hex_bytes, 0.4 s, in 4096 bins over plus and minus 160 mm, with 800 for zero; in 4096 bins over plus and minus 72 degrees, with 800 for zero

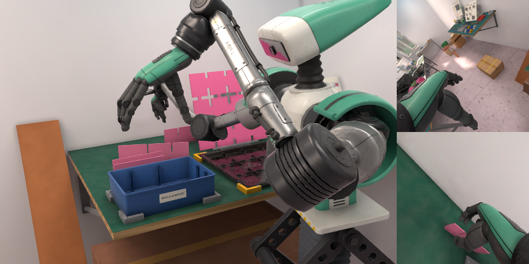R -177 441 1716, 19 96 19, -43 -9 90, 37, tips 15 21 125, 24 72 126, 6 74 125, -10 40 67, -21 39 59. L -83 189 721, 0 100 -1, 98 0 19, 96, tips 15 12 123, 21 -106 124, 4 -106 125, -13 -107 122, -28 -104 102. Base. Camera 592, -1 29 96, 100 3 0

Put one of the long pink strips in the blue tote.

660944A0C800800800BE780082B7FE8007F27FD8007F27FD8018017F17FC80D800800800800800800800000800800800800800800800800800800800800800800800800800800
